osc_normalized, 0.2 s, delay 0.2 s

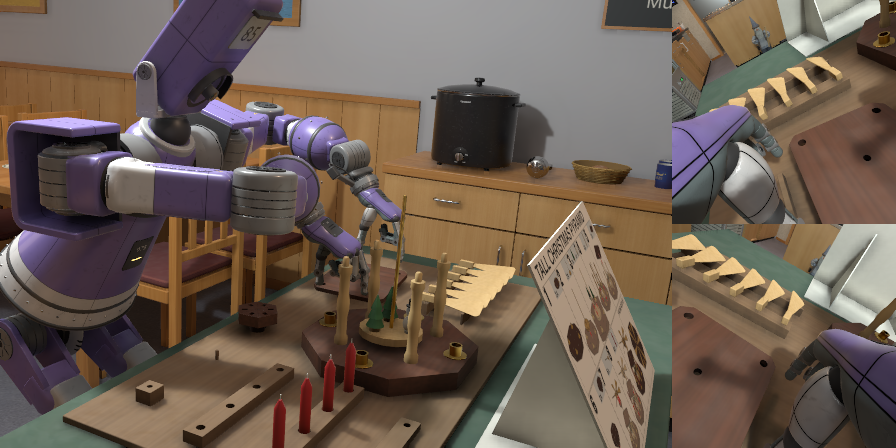R 381 183 44, 0 15 -99, 100 0 1, 54, tips 15 -1 124, 15 94 126, 6 43 75, -10 41 66. L 379 369 62, 1 -16 -99, -100 0 -1, 56, tips 15 3 125, 15 -93 126, 6 -44 72, -10 -40 64. Base. Camera 912 -962 485, -42 87 -25, 89 45 6

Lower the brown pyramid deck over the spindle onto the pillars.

[-0.001, 0.016, -0.044, 0.000, 0.000, 0.000, -0.13, 0.000, 0.000, 0.000, 0.000, 0.000, 0.000, 0.000, 0.000, 0.000, 0.000, 0.000, 0.000, 0.000, -0.006, -0.046, 0.000, 0.000, 0.000, -0.17, 0.000, 0.000, 0.000, 0.000, 0.000, 0.000, 0.000, 0.000, 0.000, 0.000, 0.000, 0.000, 0.000, 0.000, 0.000]
